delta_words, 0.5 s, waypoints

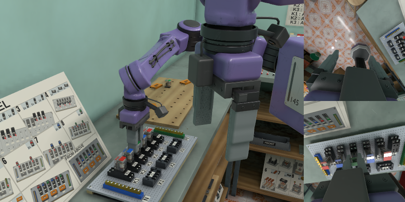R -46 477 794, -1 100 0, 40 1 91, 20. L 96 217 398, 0 100 0, -28 0 96, 94. Camera 549, 0 39 92, 100 -1 0

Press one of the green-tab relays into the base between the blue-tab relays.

R down 1 near 1 tipright 1 close 20 L left 4 down 2 near 1 tipaway 0
